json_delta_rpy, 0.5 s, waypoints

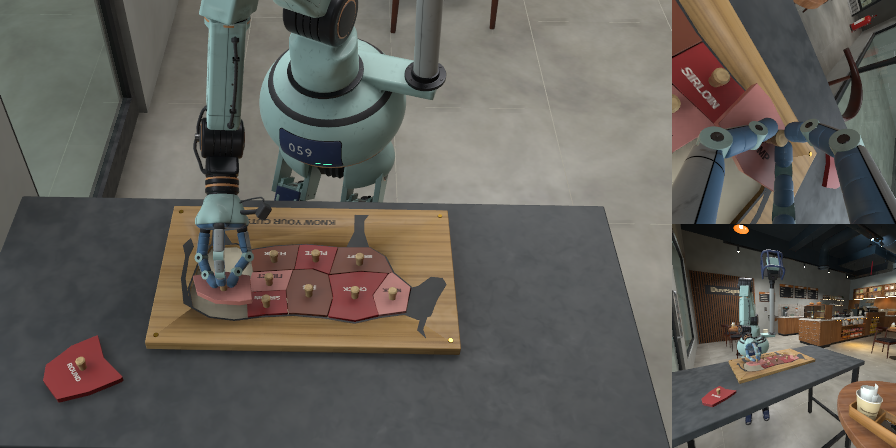R 522 9 75, 75 27 -60, 58 -72 40, 11, tips 0 -16 146, 8 5 144, -14 8 147. Base. Camera 1297 482 1194, -64 -22 -74, -32 95 0

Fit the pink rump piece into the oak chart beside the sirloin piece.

{"arm": {"position": {"x": 7.1, "y": -9.0, "z": -19.0}, "rotation": {"roll": 0.0, "pitch": 0.0, "yaw": -2.5}, "grip": 0.00, "thumb": {"thumb_x": 0.0, "thumb_y": 7.1, "thumb_z": -3.1}, "index": {"index_x": -1.0, "index_y": -1.0, "index_z": -0.1}, "middle": {"middle_x": 6.8, "middle_y": -8.3, "middle_z": -4.3}}, "base": {"forward": -0.1, "left": 0.2, "turn_left": 0.0}}
